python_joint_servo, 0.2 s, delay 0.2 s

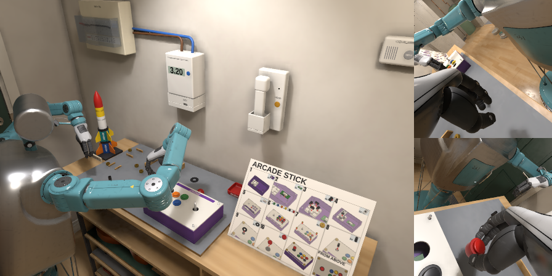R joints 111 64 -78 93 130 -99 -75, 470 -301 132, 1 0 -100, -40 92 0, 27, tips 15 26 124, 24 68 125, 7 66 125. L joints 115 46 -76 123 119 -68 -21, 387 76 143, 0 0 -100, 18 98 0, 15, tips 15 -32 124, 24 -62 125, 6 -61 125. Torso joints 151. Base. Camera -238 -1089 842, 71 53 -46, 59 -80 -1
right.servo_j([1.939, 1.111, -1.353, 1.618, 2.272, -1.731, -1.311])
right.gripper.move(0.027)
right.move_thumb(0.015, 0.026, 0.124)
right.move_index(0.024, 0.068, 0.125)
right.move_middle(0.007, 0.066, 0.125)
left.servo_j([2.006, 0.797, -1.333, 2.154, 2.076, -1.189, -0.366])
left.gripper.move(0.015)
left.move_thumb(0.015, -0.032, 0.124)
left.move_index(0.024, -0.062, 0.125)
left.move_middle(0.006, -0.061, 0.125)
torso.move(0.151)
base.move(0.000, 0.000, 0.000)

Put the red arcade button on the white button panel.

right.servo_j([1.929, 1.243, -1.374, 1.640, 2.285, -1.920, -1.599])
right.gripper.move(0.012)
right.move_thumb(0.016, 0.038, 0.121)
right.move_index(0.023, 0.063, 0.124)
right.move_middle(0.007, 0.059, 0.123)
left.servo_j([2.004, 0.797, -1.334, 2.153, 2.075, -1.189, -0.368])
left.move_index(0.024, -0.061, 0.126)
